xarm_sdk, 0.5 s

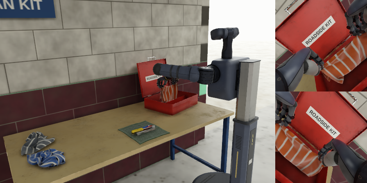R 673 -157 199, 29 8 -96, 92 25 30, 0, tips 15 46 122, 19 59 126, 4 55 124, -13 50 121, -28 52 109. L 657 24 201, 30 -4 -95, -95 11 -30, 0, tips 12 -45 122, 17 -56 126, 3 -56 126, -12 -49 122, -27 -50 109. Base. Camera -755 1467 697, 75 -61 -25, -64 -77 -4
right.set_servo_cartesian([673.0, -157.4, 199.3, 162.8, -0.1, 105.4])
right.set_gripper_position(0)
right.move_thumb(15.0, 45.8, 122.4)
right.move_index(19.2, 59.3, 126.3)
right.move_middle(4.4, 55.0, 124.4)
right.move_ring(-12.6, 50.1, 121.4)
right.move_little(-27.7, 52.2, 109.4)
left.set_servo_cartesian([657.1, 23.8, 201.5, -162.7, -0.2, -96.5])
left.set_gripper_position(0)
left.move_thumb(11.8, -45.2, 121.7)
left.move_index(17.1, -56.1, 125.7)
left.move_middle(3.1, -56.3, 125.8)
left.move_ring(-12.4, -48.8, 121.5)
left.move_little(-27.3, -50.5, 108.8)
base.move(0.0, 0.0, 0.0)

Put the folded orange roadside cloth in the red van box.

right.set_servo_cartesian([644.2, -159.8, 171.1, 164.4, -0.3, 105.4])
right.move_thumb(18.4, 69.5, 110.2)
right.move_index(19.8, 39.5, 118.3)
right.move_middle(4.8, 48.0, 121.1)
right.move_ring(-12.6, 50.5, 121.4)
right.move_little(-27.6, 52.2, 109.4)
left.set_servo_cartesian([628.5, 21.9, 173.1, -164.5, -0.1, -96.6])
left.move_thumb(18.7, -68.4, 109.6)
left.move_index(19.4, -37.7, 118.0)
left.move_middle(4.5, -47.2, 121.5)
left.move_ring(-12.4, -49.2, 121.5)
left.move_little(-27.2, -50.4, 108.8)
